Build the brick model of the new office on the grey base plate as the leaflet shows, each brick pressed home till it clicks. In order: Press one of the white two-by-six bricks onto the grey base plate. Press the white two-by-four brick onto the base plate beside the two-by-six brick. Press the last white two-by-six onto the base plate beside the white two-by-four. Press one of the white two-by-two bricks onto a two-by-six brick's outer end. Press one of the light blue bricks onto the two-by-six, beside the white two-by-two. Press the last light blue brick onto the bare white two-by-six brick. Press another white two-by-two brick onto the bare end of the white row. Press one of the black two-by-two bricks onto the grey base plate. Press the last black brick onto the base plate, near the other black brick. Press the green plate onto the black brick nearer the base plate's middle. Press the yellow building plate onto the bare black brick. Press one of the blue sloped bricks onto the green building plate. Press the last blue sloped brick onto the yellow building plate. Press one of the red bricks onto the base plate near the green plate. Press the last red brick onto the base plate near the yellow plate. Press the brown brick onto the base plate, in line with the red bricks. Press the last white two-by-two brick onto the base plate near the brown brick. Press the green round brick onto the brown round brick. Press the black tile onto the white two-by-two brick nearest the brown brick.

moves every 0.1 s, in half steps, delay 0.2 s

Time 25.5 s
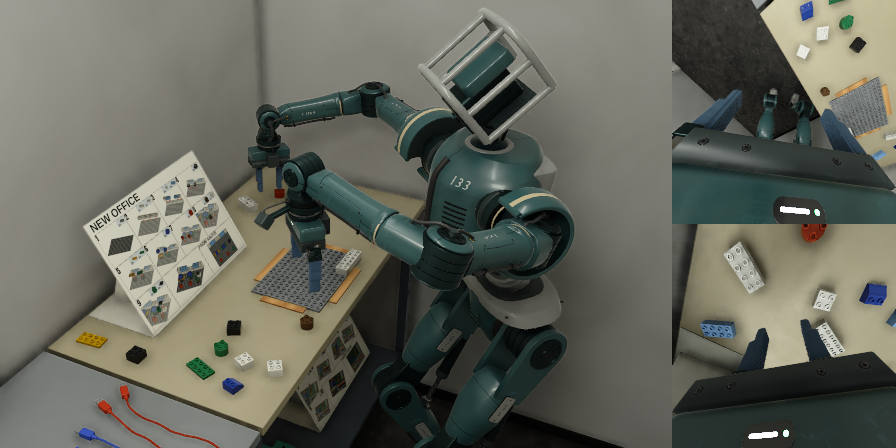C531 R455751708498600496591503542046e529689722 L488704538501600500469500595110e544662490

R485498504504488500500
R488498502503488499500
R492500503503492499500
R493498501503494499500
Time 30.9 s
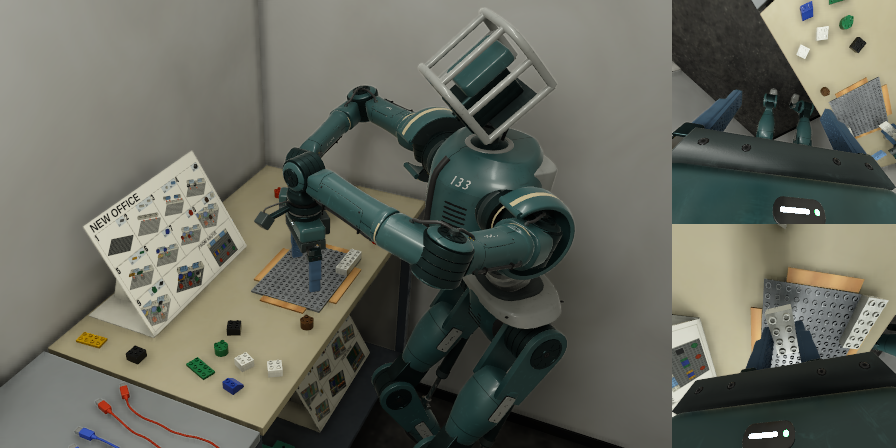C531 R485758652500600500599500487031e520690717 L488704538501600500469500595110e544662490

R561512409498530499500
R562516411498528499500e437526440
R551522426498524499500e447526442
R537526444498518499500e459522449
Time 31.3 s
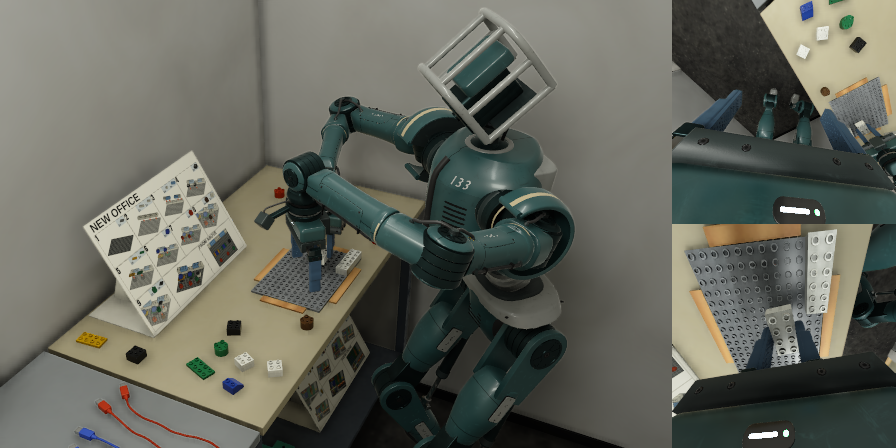C531 R498760632500600500594500466031e507696706 L488704538501600500469500595110e544662490

R522534468e478522466
R508536491500502500500
R502524501
hold
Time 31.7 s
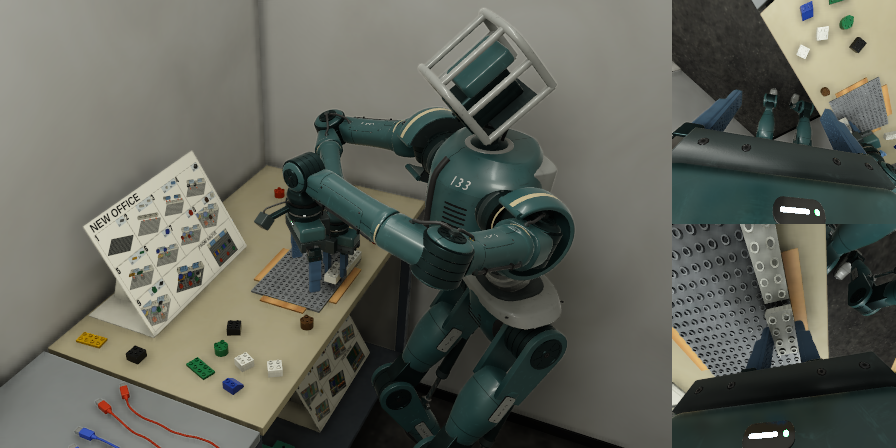C531 R503767624500600500591500458031e501701698 L488704538501600500469500595110e544662490

hold
hold
R500500504
R501502509
R499504508
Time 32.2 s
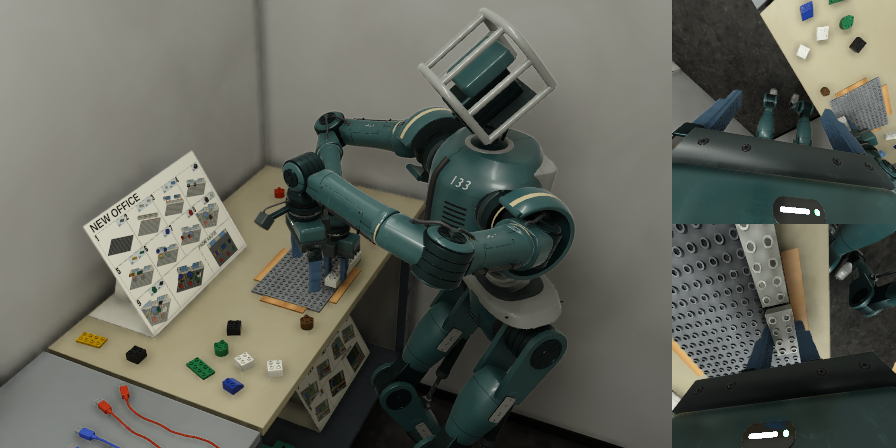C531 R503768625500600500591500458031e501701699 L488704538501600500469500595110e544662490

R498504504
R499504502
R502506501
hold
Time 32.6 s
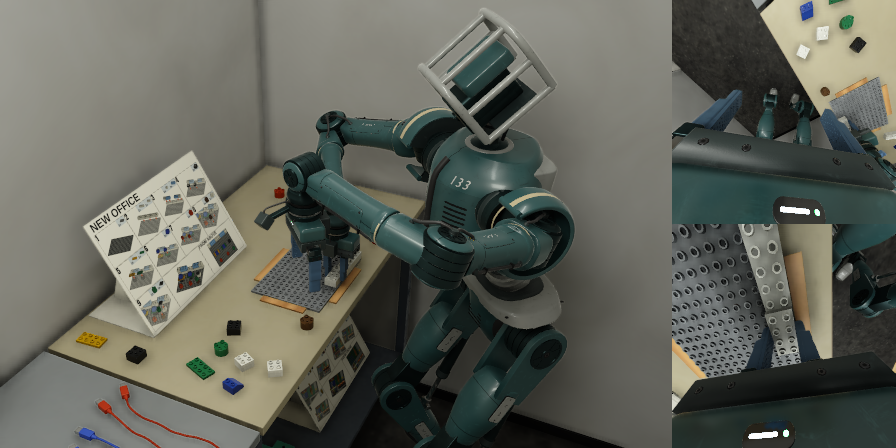C531 R503769626500600500591500458031e502701700 L488704538501600500469500595110e544662490

hold
R502502501
R504502502
hold
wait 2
